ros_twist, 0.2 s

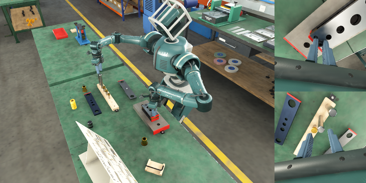R 494 -276 192, 0 0 -100, -70 -71 0, 36. L 314 255 85, 0 0 -100, -76 -65 0, 12. Base. Camera 860 1149 1067, -34 -72 -61, -89 46 -4

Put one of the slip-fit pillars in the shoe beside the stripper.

right_twist: {linear: {x: 0.000, y: 0.000, z: 0.000}, angular: {x: 0.00, y: 0.00, z: 0.00}}
right_gripper: {position: 0.036}
left_twist: {linear: {x: -0.010, y: 0.002, z: -0.001}, angular: {x: 0.02, y: 0.03, z: 0.03}}
left_gripper: {position: 0.000}
cmd_vel: {linear: {x: 0.000, y: 0.000}, angular: {z: 0.00}}
